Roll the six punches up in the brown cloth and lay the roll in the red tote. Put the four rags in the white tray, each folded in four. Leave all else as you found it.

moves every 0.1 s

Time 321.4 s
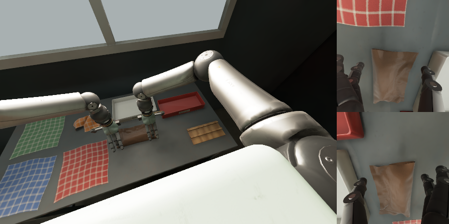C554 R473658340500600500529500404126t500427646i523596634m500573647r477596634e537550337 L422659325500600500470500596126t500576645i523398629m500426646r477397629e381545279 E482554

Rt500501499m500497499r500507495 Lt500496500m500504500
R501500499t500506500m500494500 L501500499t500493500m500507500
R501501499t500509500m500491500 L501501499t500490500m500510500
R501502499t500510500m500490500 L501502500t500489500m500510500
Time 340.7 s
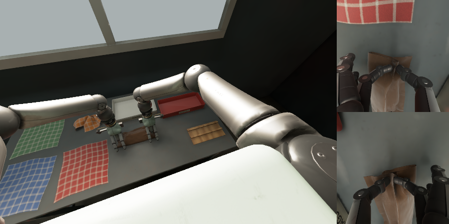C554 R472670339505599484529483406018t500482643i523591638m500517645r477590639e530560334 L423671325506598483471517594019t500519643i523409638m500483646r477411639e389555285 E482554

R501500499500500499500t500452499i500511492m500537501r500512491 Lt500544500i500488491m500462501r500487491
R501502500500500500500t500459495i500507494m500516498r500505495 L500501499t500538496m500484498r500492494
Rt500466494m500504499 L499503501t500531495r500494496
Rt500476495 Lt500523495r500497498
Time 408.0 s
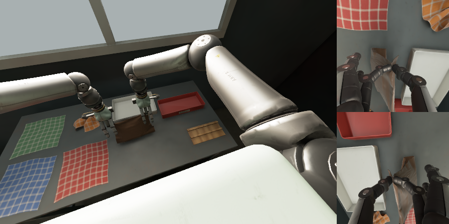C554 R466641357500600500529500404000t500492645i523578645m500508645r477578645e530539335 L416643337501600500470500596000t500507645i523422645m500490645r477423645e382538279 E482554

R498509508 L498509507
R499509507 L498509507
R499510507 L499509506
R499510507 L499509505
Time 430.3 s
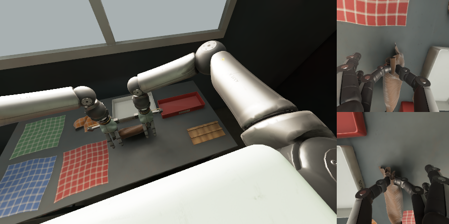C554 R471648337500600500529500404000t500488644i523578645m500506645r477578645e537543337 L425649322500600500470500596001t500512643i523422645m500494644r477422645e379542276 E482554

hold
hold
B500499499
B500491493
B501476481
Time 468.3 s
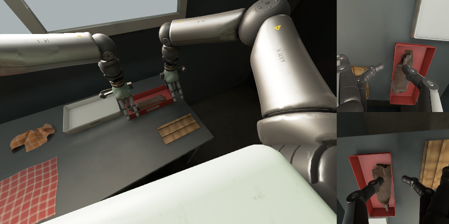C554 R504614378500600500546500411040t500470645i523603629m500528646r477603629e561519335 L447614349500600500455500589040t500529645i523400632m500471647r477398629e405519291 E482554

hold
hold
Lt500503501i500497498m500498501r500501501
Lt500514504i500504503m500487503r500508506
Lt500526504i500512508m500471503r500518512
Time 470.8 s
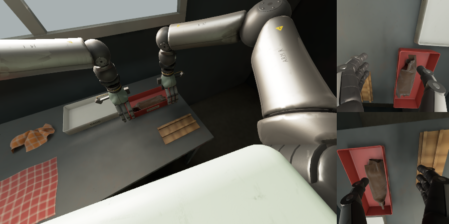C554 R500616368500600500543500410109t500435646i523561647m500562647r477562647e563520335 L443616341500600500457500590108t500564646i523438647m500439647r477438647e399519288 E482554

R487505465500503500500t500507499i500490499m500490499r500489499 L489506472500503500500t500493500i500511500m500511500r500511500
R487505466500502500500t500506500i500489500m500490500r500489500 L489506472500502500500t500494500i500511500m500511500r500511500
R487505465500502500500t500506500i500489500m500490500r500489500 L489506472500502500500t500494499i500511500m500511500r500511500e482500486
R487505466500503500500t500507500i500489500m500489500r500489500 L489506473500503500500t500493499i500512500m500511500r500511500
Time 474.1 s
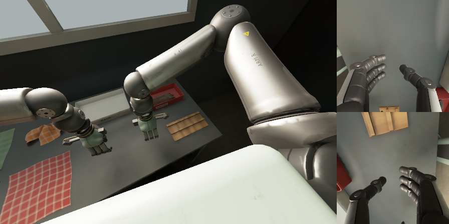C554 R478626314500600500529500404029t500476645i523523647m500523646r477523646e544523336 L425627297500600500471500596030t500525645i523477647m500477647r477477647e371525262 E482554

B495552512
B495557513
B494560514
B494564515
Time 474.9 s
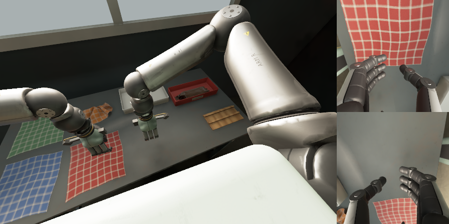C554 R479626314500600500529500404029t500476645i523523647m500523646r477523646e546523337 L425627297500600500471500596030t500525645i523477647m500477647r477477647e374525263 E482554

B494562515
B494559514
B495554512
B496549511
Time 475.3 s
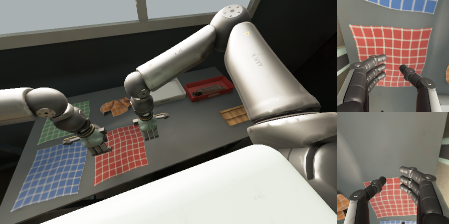C554 R479626314500600500529500404029t500476645i523523647m500523646r477523646e545523337 L425627298500600500471500596030t500525645i523477647m500477647r477477647e373525262 E482554

B497540510
B497533509
B498526506
B498517504
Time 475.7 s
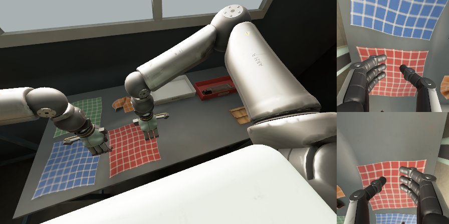C554 R479626314500600500529500404029t500476645i523523647m500523646r477523646e544523336 L426627298500600500471500596030t500525645i523477647m500477647r477477647e372525262 E482554

B499508502
hold
hold
hold
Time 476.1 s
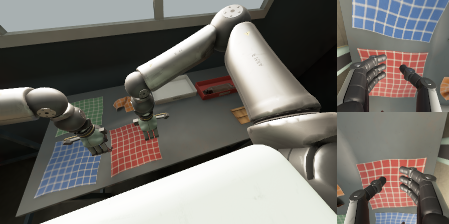C554 R479626314500600500529500404029t500476645i523523647m500523646r477523646e542523336 L425627298500600500471500596030t500525645i523477647m500477647r477477647e370525261 E482554

hold
hold
hold
hold
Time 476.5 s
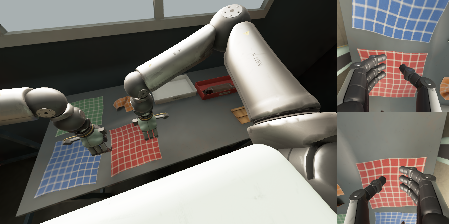C554 R479626314500600500529500404029t500476645i523523647m500523646r477523646e542523336 L425627298500600500471500596030t500525645i523477647m500477647r477477647e370525261 E482554

hold
E505501
E524502
E552505
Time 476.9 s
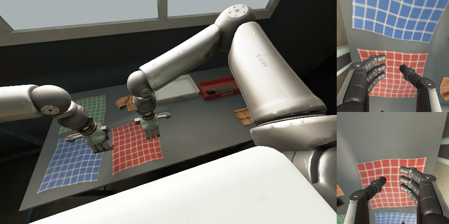C555 R483626315500600500524500403029t500476645i523523647m500523646r477523646e547523333 L428627301500600500476500597030t500525645i523477647m500477647r477477647e371525267 E485554

E576507
E583507
E566506
hold
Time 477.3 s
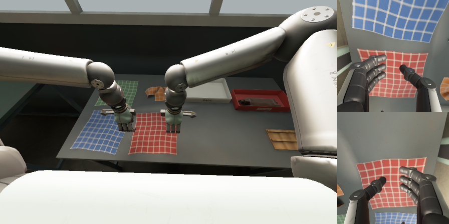C556 R510625317500600500493500400029t500476645i523523647m500523646r477523646e576522314 L454626321500600500507500600030t500525645i523477647m500477647r477477647e389524306 E503556

hold
hold
hold
hold
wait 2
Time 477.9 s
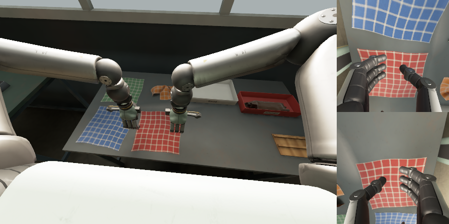C557 R513625316500600500489500401029t500476645i523523647m500523646r477523646e579522312 L457626322500600500511500599030t500525645i523477647m500477647r477477647e391524310 E505556

R502506500 L501506499
R503514500 L502514499
R504518501 L502518500
R504518501 L502518500
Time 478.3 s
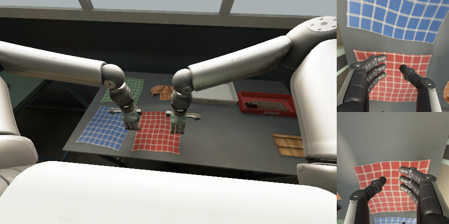C557 R514631317500600500489500401029t500476645i523523647m500523646r477523646e579526313 L457632323500600500511500599030t500525645i523477647m500477647r477477647e392527312 E505556

R504518501 L503518499
R504518501 L503518499
R504518501 L502518499
R504518501 L502518499
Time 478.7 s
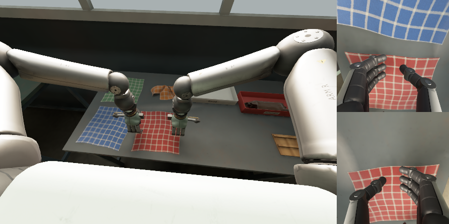C557 R515639318500600500489500401029t500476645i523523647m500523646r477523646e579531314 L458640322500600500511500599030t500525645i523477647m500477647r477477647e394532314 E505556

R503516500 L502516500
R502514499 L501514499
R501508499 L501507499
L500502499
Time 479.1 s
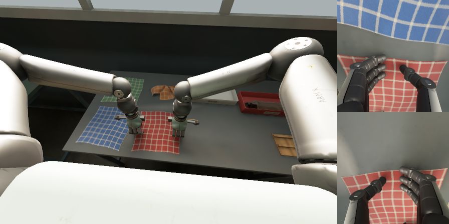C557 R515644318500600500489500401029t500476645i523523647m500523646r477523646e579535314 L458646323500600500511500599030t500525645i523477647m500477647r477477647e396536315 E505556

L500499499
Le502497501
hold
hold
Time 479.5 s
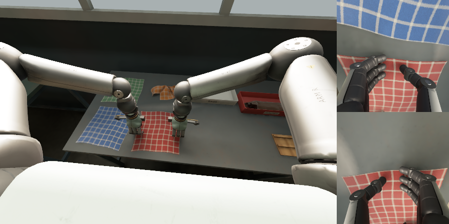C557 R515645318500600500489500401029t500476645i523523647m500523646r477523646e579535314 L458646323500600500511500599030t500525645i523477647m500477647r477477647e396536315 E505556

R501500499
R501501499 L501501499
R501503499 L501503499
R501504499 L501504499
R500504499 L501504499
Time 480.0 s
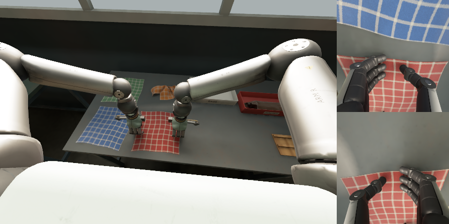C557 R516646318500600500489500401029t500476645i523523647m500523646r477523646e579536314 L458646323500600500511500599030t500525645i523477647m500477646r477477647e396536316 E505556

R500504499 L500503499
L500502499
R501503499m500501501
R501502499
hold
Rt500499501r500501501 Lm500499501
Lt500501500
Rm500502501 Lm500498501
Rt500501501i500498500m500500501r500499500 Lt500499500i500502500m500500501r500501500
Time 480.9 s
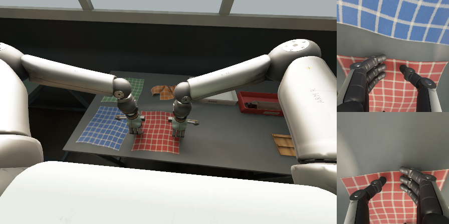C556 R515646319500600500489500401029t500476645i523523647m500523646r477523647e579537315 L458647323500600500511500599029t500525645i523477647m500478646r477477646e396536316 E505556

Rt500504500i500495500m500496500r500495500 Lt500496500i500505500m500504500r500505500
Rt500505500
Rt500505500i500495500m500495500r500495500 L500501499t500496500i500505500m500504500r500505500
Rt500505500i500495500m500496500r500495500 Lt500496500i500505500m500504500r500505500
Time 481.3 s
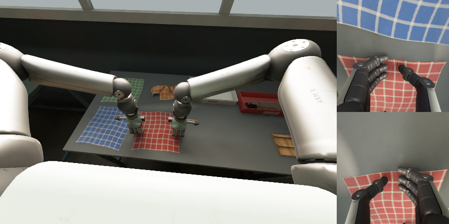C557 R515646319500600500489500401022t500479645i523519647m500519646r477518647e579536315 L458647323500600500511500599023t500521645i523482647m500481646r477481646e396536316 E505556

R501502498t500505500i500495500m500496500r500495500 Lt500496500i500505500r500505500
Rt500505500i500495500m500496500r500495500 L501502499t500496500i500505500m500503501
Rt500504500i500495500m500496500r500495500 Lt500496500i500505500m500503501r500504500
Rt500504500i500495500m500496500r500495500 Lt500496501i500505500m500503501r500504501
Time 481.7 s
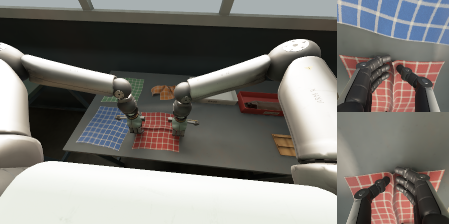C557 R515646319500600500489500401010t500485644i523512647m500513646r477512646e579537315 L458647323500600500511500599013t500517644i523488647m500486646r477487646e396536316 E505556

Rt500504500i500495500m500496500r500495500 L500501499i500505500m500504500r500504500
Rt500504501i500495500m500496501r500495500 Lt500496500i500505500m500504500r500505500
Rt500504501i500495500r500495500 Lt500495500i500505500m500504500r500505500
Rt500504501i500495500m500496501r500495500 L500502498t500495500i500505500m500504501r500505500
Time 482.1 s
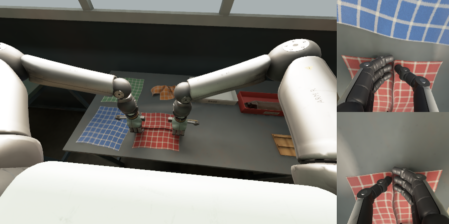C557 R515646319500600500489500401003t500489645i523507647m500510647r477508647e579536315 L458647323500600500511500599005t500513645i523493647m500490646r477491647e396536316 E505556

Rt500505500i500495500m500495500r500495500 Li500505500m500504501r500505500
Rt500501500i500494500m500494500r500495500 Lt500496501i500506500m500504501r500505500
Rt500502499i500498500m500498499r500497500 Lt500495500m500505500r500505500
Rt500512495i500495497m500493497r500495497 Lt500495498i500503499m500503499r500502499
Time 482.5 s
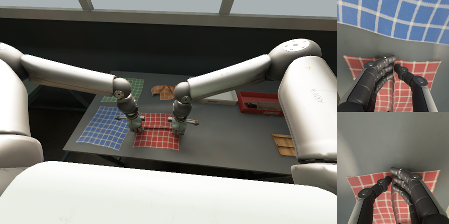C556 R515646319500600500489500401002t500489646i523502647m500509647r477504647e579536315 L458646323500600501511499599000t500511646i523499647m500492647r477497647e396536316 E505556

Rt500522489i500491495m500488495r500490495 Lt500485492i500508496m500510496r500508496
R501502499t500528484i500488493m500484493r500487493 Lt500476486i500512493m500515493r500513493
L500502498t500473484i500513493m500517492r500514493
R501502499t500525485i500495497 L500501498t500474485i500508496m500517493
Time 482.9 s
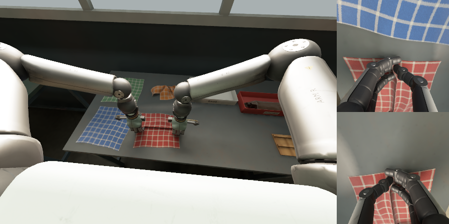C557 R515646319500600500490500401000t500493645i523491640m500510647r477501645e579536315 L459646323500600500511500599000t500509645i523510641m500491647r477501645e396536316 E505556

Lr500510495
hold
L499502499
hold
hold
hold
R502503499
hold
hold
hold
R501502499
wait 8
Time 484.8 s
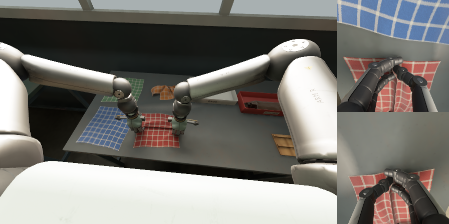C557 R515646319500600500490500401000t500493645i523490640m500511647r477500645e579537315 L459646323500600500511500599000t500508645i523512640m500491647r477501645e396536316 E505556

R502494498 L499494499
R502485498 L499486499
R502479499 L500479500
R502476498m500481492 L500477499
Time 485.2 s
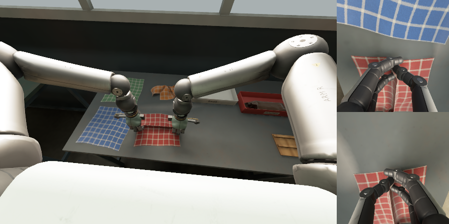C557 R515641318500600500489500401000t500495644i523490640m500512648r477500645e580533313 L459641323501600500511500599000t500508644i523512640m500491647r477501645e395533314 E505556

R502475498 L500475499
R501475499 L500475499
R501476499 L499475500
R502476498 L499475500
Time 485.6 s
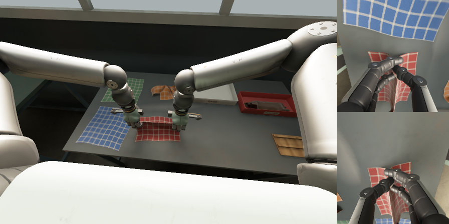C557 R515630318500600500490500401000t500495644i523490640m500512648r477499645e581527312 L459631323501600500511500599000t500508644i523512640m500491647r477502645e393528312 E505556

R502476498 L500475500
R501475498 L500475499e501485495
R502476498e503483494 L500476499e500484495
R502477498 L500477499
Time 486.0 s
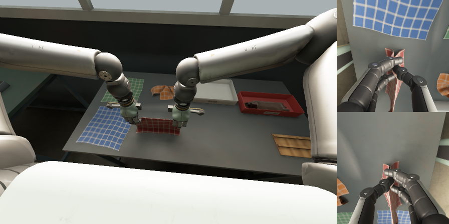C557 R515620318500600500489500401000t500495644i523490640m500512648r477499645e583520310 L459621324500600500511500599000t500508644i523512640m500491647r477502645e392521310 E505556

R501479499 L500478500
R501483499 L499482499e502487495
R501490499 L499490499e502487496
R502496499 L500496499e502495499
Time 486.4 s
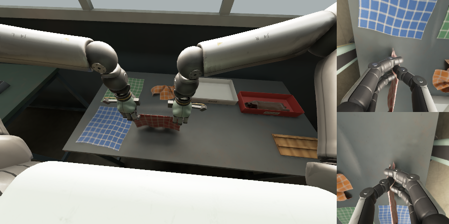C557 R515613318500600500489500401000t500495644i523490640m500512648r477499645e584515308 L459614324500600500511500599000t500508644i523512640m500490647r477502645e392516307 E505556

hold
hold
hold
hold
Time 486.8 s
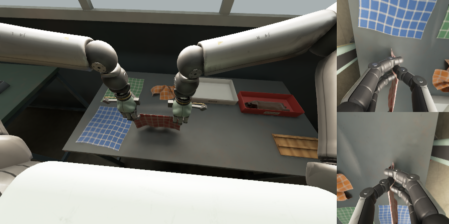C557 R515613318500600500489500401000t500495644i523490640m500512648r477499645e584515308 L459613324500600500511500599000t500508644i523512640m500490647r477502645e392516307 E505556

hold
hold
hold
hold
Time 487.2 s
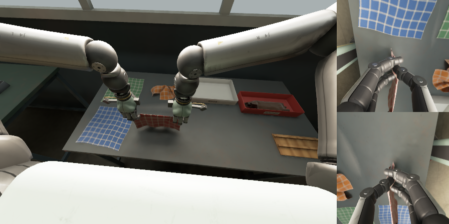C557 R515613318500600500489500401000t500495644i523490640m500512648r477499645e584515308 L459613324500600500511500599000t500508644i523512640m500490647r477502645e392516307 E505556

hold
hold
hold
hold
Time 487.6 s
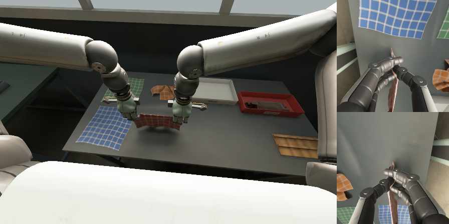C557 R515613318500600500489500401000t500495644i523490640m500512648r477499645e584515308 L459613324500600500511500599000t500508644i523512640m500490647r477502645e392516307 E505556

hold
R502504506 L501503506
R502508513 L502508514
R502511518 L502511518
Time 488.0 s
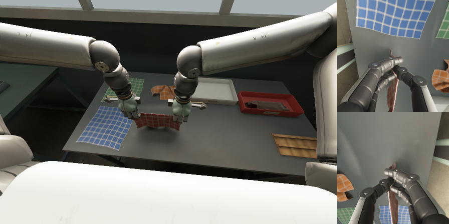C556 R515614321500600500489500401000t500495644i523490640m500512648r477499645e583516309 L459615327500600500511500599000t500508644i523512640m500490647r477502645e393517309 E505556

R503513519 L502512519
R503514519 L502513519
R503513518 L502513518
R502514518 L502513518
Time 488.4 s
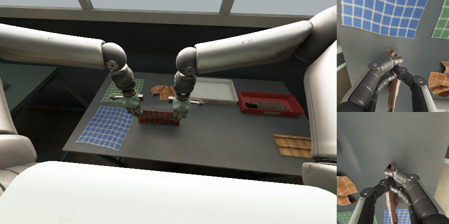C557 R516619328500600500489500401000t500495644i523490640m500512648r477499645e582520310 L460620334500600500511500599000t500508644i523512640m500490647r477502645e397520312 E505556

R502515517 L502514517
R503515517 L502514517
R503515518 L501515518
R503515518e493507504 L502514518e511506508
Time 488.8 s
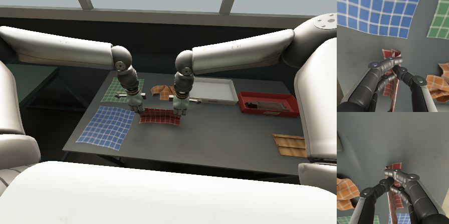C557 R517626337500600500489500401000t500495644i523490640m500512648r477499644e580525312 L461627343500600500511500599000t500508644i523512640m500490648r477502644e400524316 E505556

R503515517 L502514517
R503515516 L502514517
R503515516 L502515517
R503515517 L501514517
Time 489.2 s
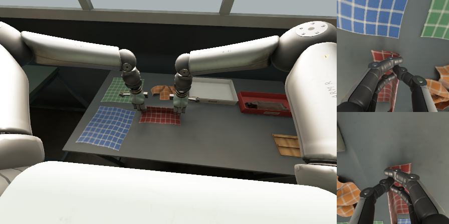C557 R517632344500600500489500401000t500495644i523490640m500512648r477499644e577528314 L462633350500600500511500599000t500508644i523512640m500490648r477502644e405527319 E505556

R503516517 L501514517
R503515518 L502514517
R504514518 L502514517
R503514517 L501514518
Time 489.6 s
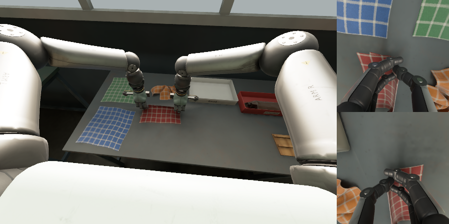C557 R519640353500600499489499401000t500495644i523490640m500512648r477499644e573533315 L463640359500600500511500599000t500508644i523512640m500490648r477502644e410531322 E505556

R503513518 L501513518
R503511517 L501509517
R503507515 L501506514
R503504508 L501503508
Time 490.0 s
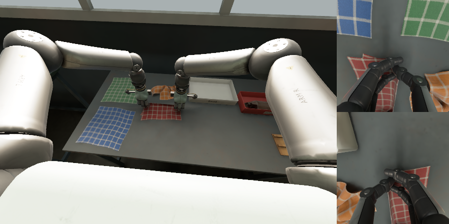C557 R519644360499600500489500401000t500496643i523490640m500512648r477499644e569537316 L464645366500600500511500599000t500507644i523512640m500489648r477502645e415535324 E505556

Rt500521487 L500502503
hold
hold
R502500499
Ri500500501r500492496 Lt500477486i500499500
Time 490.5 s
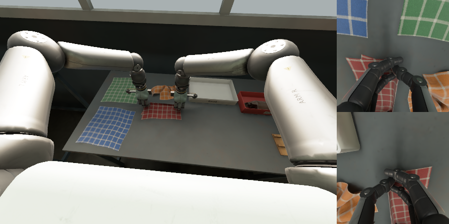C557 R519644361499600500489500401000t500496643i523490640m500512648r477499644e569537316 L464645367500600500511500599000t500507644i523512640m500489648r477502645e416535324 E505556

R502500500t500510493i500509504m500488495r500501499 L500499500t500486491i500491503m500512495r500501498
R502500501t500490500i500520505m500504498r500517502 Lt500503498i500481505m500498498r500487501
R502500501t500476502i500533506m500514499r500521502 L500499501t500516501i500469506m500489499r500482501
R501500501t500473502i500527503m500517499r500527502 L500499502t500519501i500476504m500487499r500479502
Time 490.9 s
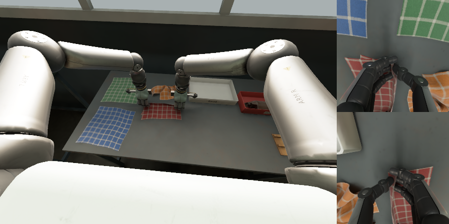C557 R520644362500600500489500401007t500490643i523507645m500515647r477510646e568537316 L464645368500600500511500599004t500509643i523497644m500487646r477493645e416535324 E505556

R501499501i500521502 L501498501t500517502i500480502m500488500r500483501
R501499501t500490500m500507499r500511500 L501498500t500509501m500494500r500490501
R501498501i500506500m500502500 L501498501t500503500m500498500r500496500
R500499501 L501498501
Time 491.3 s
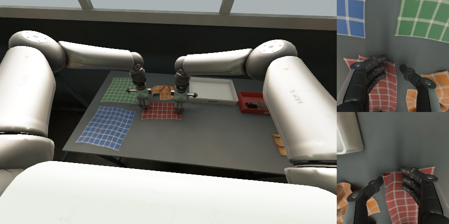C557 R520644362500600500489500401040t500470645i523526647m500529646r477528646e568537316 L464645368500600500511500599030t500525645i523478646m500477646r477477646e416535324 E505556

R501499501m500499500 L501499501
R501499501m500499500 L501499501
R501498501 L501499501
R500498501 L501498501
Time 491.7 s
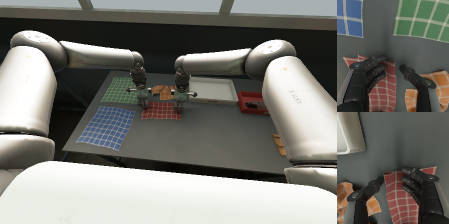C557 R520644364500600500489500401040t500470645i523528646m500528647r477528646e567538316 L464645370500600500511500599031t500525645i523477646m500477646r477477646e417535325 E505556

R501498501 L501498501
R501499501 L501498501
hold
hold
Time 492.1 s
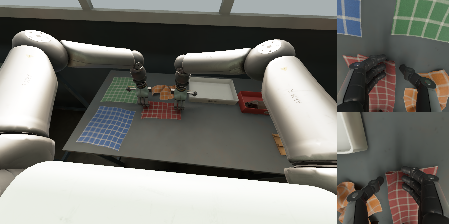C557 R520644364500600500489500401040t500470645i523528646m500528646r477528646e567538316 L464645370500600500511500599031t500525645i523477646m500477646r477477646e418535325 E505556

L500499499
hold
R500497499 L500498499
R501489500 L500489500
R500480500500501500500 L499480500
R498474498500505500500 L495473498e496482496
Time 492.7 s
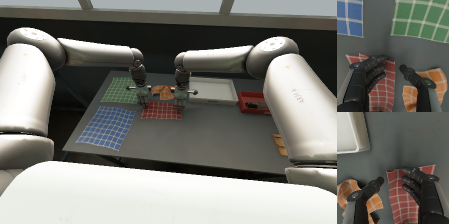C557 R520640365500600500489500401040t500470645i523528646m500528646r477528646e567535316 L464641371500600500511500599031t500525645i523477646m500477646r477477646e417533324 E505556

R495474496500510500500 L490473495
R493483494500514500500 L486479492
R491491493500516500500 L484487489
R490495493500518500500 L484491489
